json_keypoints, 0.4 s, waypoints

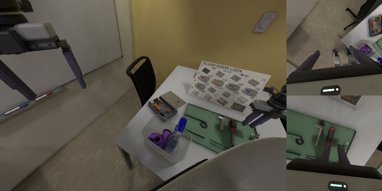R 179 -708 95, 1 1 -100, -70 -71 -1, 28. L 465 121 406, 0 0 -100, 0 -100 0, 128. Base. Head -23 43. Camera 146 -32 597, 67 -29 -68, -39 -92 0
{"right": {"points": [178.0, -709.4, 214.7, 195.5, -691.3, 94.9, 161.8, -725.4, 94.4]}, "left": {"points": [464.6, 121.3, 526.4, 464.8, 47.2, 406.5, 464.5, 195.2, 406.3]}, "base": [0.0, 0.0, 0.000], "head": [-0.401, 0.750]}

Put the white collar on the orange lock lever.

{"right": {"points": [126.8, -763.1, 196.9, 146.3, -748.1, 77.1, 108.4, -777.3, 76.8]}, "left": {"points": [464.8, 121.2, 526.9, 464.9, 47.1, 407.0, 464.7, 195.1, 406.8]}}
